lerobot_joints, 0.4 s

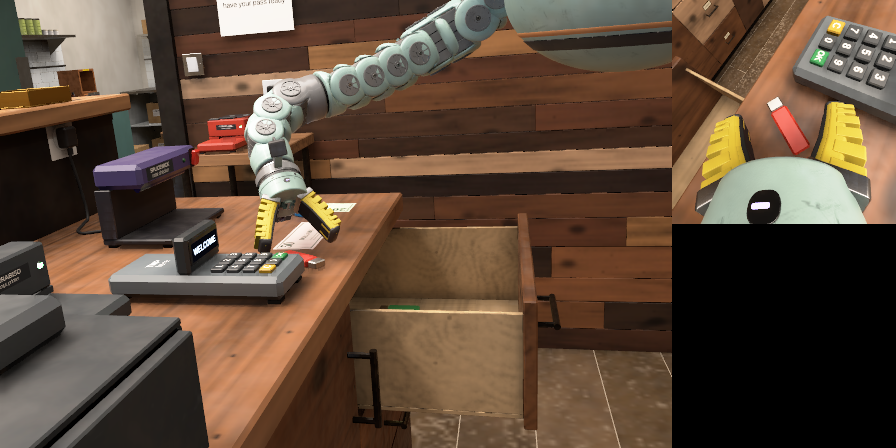R joints -55 21 -14 3 37 -27 84, 167 478 252, -73 13 -67, 17 99 1, 71. Torso joints 702. Camera -639 874 513, 84 -48 -26, -51 -86 -8
{"j1.pos": -55.3, "j2.pos": 21.4, "j3.pos": -13.9, "j4.pos": 3.4, "j5.pos": 36.8, "j6.pos": -27.1, "j7.pos": 84.3, "grip.pos": 82, "t1.pos": 702.0}

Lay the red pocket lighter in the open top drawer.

{"j1.pos": -60.1, "j2.pos": 21.9, "j3.pos": -11.2, "j4.pos": 1.9, "j5.pos": 40.3, "j6.pos": -25.6, "j7.pos": 80.7, "grip.pos": 54, "t1.pos": 702.0}
